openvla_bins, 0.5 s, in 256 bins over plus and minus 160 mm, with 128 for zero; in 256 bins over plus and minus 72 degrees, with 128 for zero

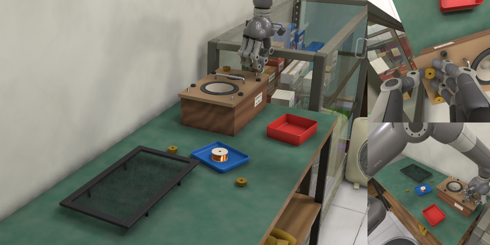R 268 -212 1728, -3 92 39, -76 23 -61, 23, tips 0 -21 175, 30 16 176, 0 25 179, -30 15 176. Base. Camera 683, -1 -91 -41

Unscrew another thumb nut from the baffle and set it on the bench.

125 111 92 128 149 138 14 128 128 128 128 128 128 128 128 128 128 128 128 128 128 128
